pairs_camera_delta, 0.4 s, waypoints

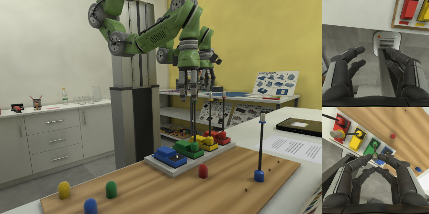R 95 -33 621, 4 99 16, -26 16 -95, 12, tips 19 -14 147, 18 13 147, -18 8 147, -18 -6 147. L 227 -104 965, 3 99 17, -72 14 -68, 49, tips 18 33 147, 18 -32 147, -18 -32 147, -18 32 147. Base. Camera 1057, -3 -99 -17

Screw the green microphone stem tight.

R: position x=+0 y=+0 z=+1 rotation rx=+0.1 ry=+2.5 rz=+0.5 grip=-12 thumb thumb_x=+0 thumb_y=+13 thumb_z=-5 index index_x=+0 index_y=-18 index_z=-8 middle middle_x=+0 middle_y=-18 middle_z=-9 ring ring_x=+0 ring_y=+18 ring_z=-10 | L: rotation rx=+0.0 ry=+0.0 rz=+0.1 grip=+1 thumb thumb_x=+0 thumb_y=+0 thumb_z=+1 index index_x=+0 index_y=+0 index_z=+0 middle middle_x=+0 middle_y=+0 middle_z=+0 ring ring_x=+0 ring_y=+0 ring_z=+0 | base forward=+0 left=+0 turn_left=+0.0
